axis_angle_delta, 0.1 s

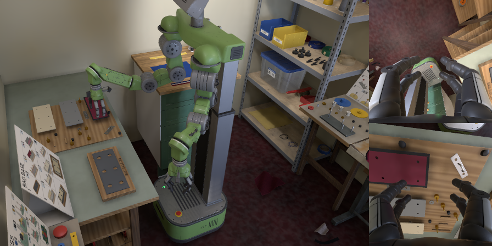R 507 -271 921, 6 1 -100, -12 99 0, 92, tips 18 -56 147, 18 52 147, -18 52 147, -18 -52 147. L 326 472 945, 0 0 -100, 85 -52 0, 40, tips 18 28 147, 18 -28 146, -18 -28 146, -18 28 146. Base. Camera 763 1345 2031, -37 -71 -60, -90 43 4

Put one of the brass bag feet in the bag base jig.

right position: 2.9 1.0 -1.0; rotation: 0.05 -0.26 0.97 9.3; gripper: 7.6; thumb: 0.0 0.7 0.0; index: 0.0 -1.1 0.0; middle: 0.0 -1.1 0.0; ring: 0.0 1.1 0.0
left position: 0.0 0.0 0.0; gripper: 4.0; index: 0.0 0.0 0.0; middle: 0.0 0.0 0.0; ring: 0.0 0.0 0.0
base: 0.0 0.0 0.0
